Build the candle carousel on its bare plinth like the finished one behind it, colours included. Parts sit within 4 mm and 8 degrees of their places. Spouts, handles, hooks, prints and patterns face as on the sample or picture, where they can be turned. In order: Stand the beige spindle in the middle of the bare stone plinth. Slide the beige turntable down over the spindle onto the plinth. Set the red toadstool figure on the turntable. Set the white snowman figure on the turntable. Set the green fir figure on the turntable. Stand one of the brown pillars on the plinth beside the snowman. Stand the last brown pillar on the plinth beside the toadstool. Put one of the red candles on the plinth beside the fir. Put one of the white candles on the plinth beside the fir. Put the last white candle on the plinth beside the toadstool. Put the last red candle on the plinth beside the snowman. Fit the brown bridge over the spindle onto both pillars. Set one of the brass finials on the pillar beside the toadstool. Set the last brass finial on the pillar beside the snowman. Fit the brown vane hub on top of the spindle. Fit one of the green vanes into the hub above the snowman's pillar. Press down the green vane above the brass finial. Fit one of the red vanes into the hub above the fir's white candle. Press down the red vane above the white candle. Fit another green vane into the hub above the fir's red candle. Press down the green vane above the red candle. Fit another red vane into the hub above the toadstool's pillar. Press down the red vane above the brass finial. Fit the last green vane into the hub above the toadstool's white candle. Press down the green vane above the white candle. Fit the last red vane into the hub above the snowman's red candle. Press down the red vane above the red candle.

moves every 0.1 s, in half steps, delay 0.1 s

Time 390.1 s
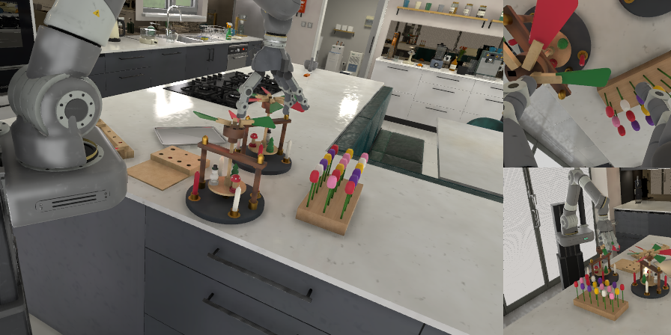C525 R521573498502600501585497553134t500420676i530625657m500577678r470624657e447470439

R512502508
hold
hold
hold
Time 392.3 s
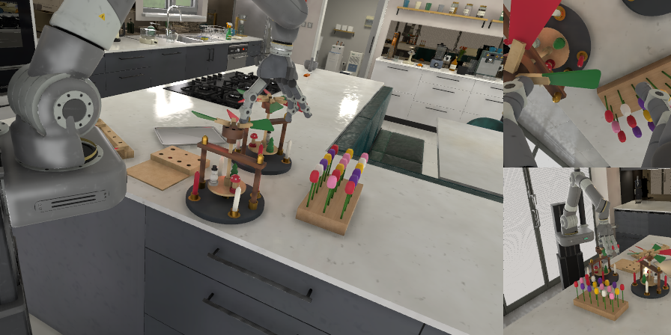C525 R523578498498600498585503553138t500416675i530625657m500577678r470624657e452473443

R495508497t500512503
R495504497
R497496498
R497484498
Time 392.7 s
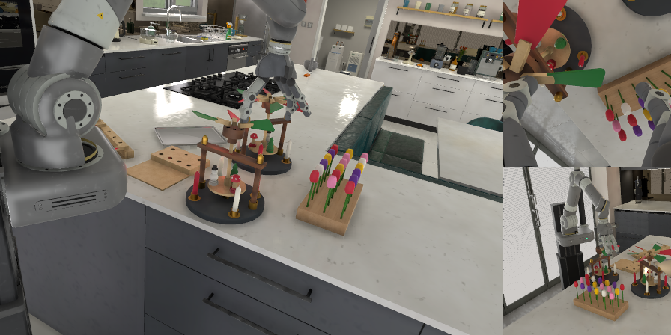C525 R522577497499600499585501553131t500423677i530625657m500577678r470624657e450472442

R494466501506496494500t500503501
R484448506504490498500t500497499m500499500
R462452519501474498500t500495498
R439466532501458498500t500495498
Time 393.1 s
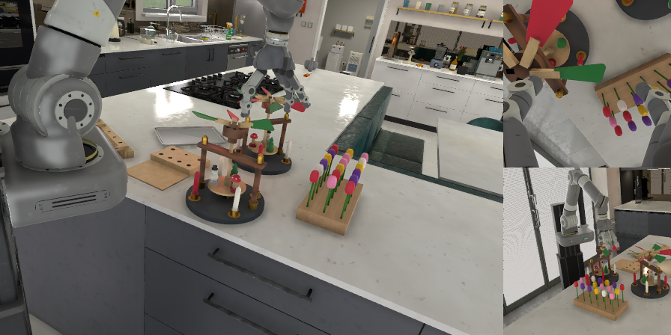C525 R520570498502600502583498556127t500427678i530625657m500577678r470624657e446469438

R418480543500448500500
R406490547497440501500
R403500548497438501500
R402508549499438502500
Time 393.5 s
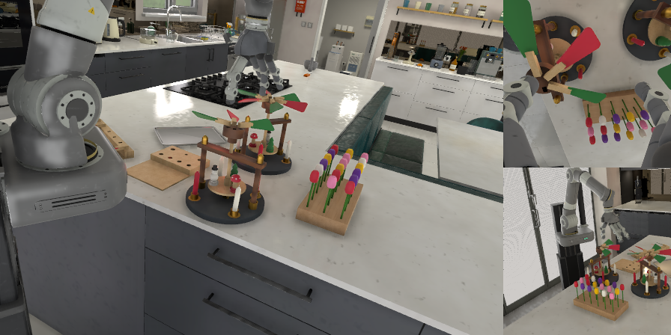C525 R503565506501600502555497583131t500422676i530625657m500576678r470624657e440466434

R402512549499438502500
R402514549499438502500
R402518549500438500500
R405520549500438500500
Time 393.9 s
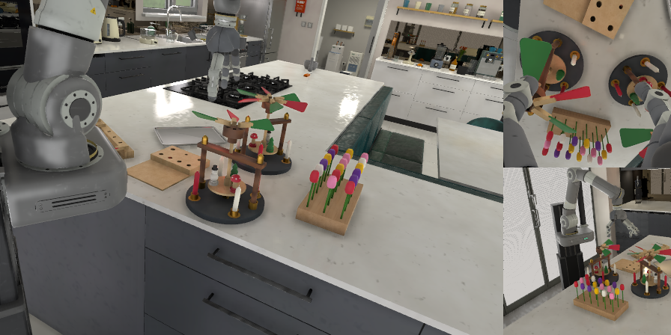C525 R481567517500600501510499600131t500422676i530625657m500576678r470624657e436465435

R405520549499440502500
R405522549499442502500
R405524549500442500500
R403524548500440500500
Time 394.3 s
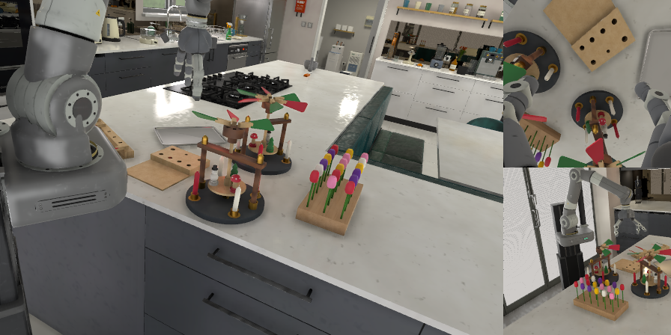C525 R457573530500600500458500591131t500422676i530625657m500576678r470624657e433467442

R404526546500442500500
R406528547501444498500
R407530550501444498500e483520546
R406530547500444500500e482524548
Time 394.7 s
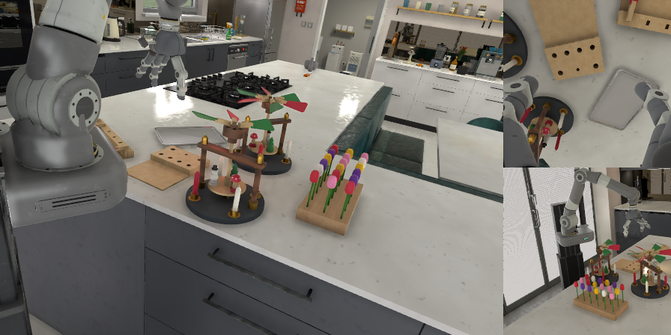C525 R439578539501600500426501567131t500422676i530625657m500576678r470624657e432470448

R406532547500444500500
R409532546501444498500
R407534545501446498500
R407536545502448501500
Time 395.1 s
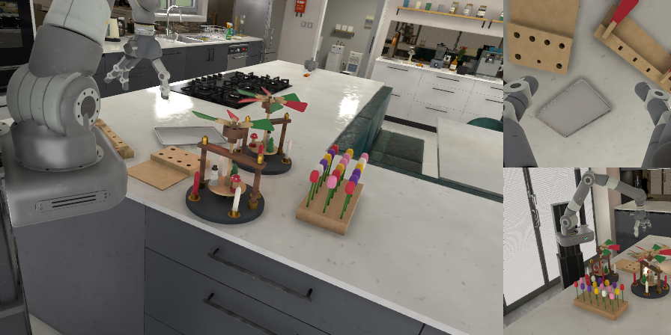C525 R418585550502600499404502529131t500422676i530625657m500576678r470624657e428477460

R407538545502448501500
R410538545503450499500
R410540545501452498500
R410544545500452500500
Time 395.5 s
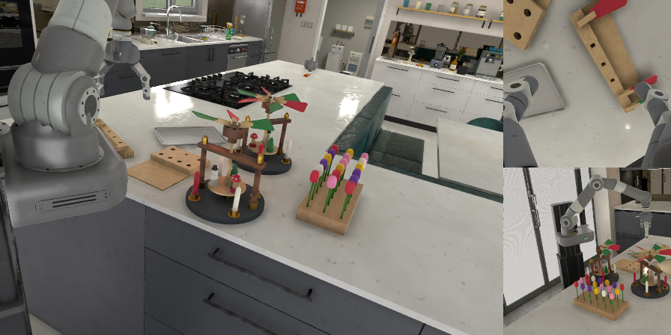C525 R397593560502600500401502489131t500422676i530625657m500576678r470624657e422486472

R414548545502454501500
R416548543503458499500
R417552542503462499500
R419558538503468499500
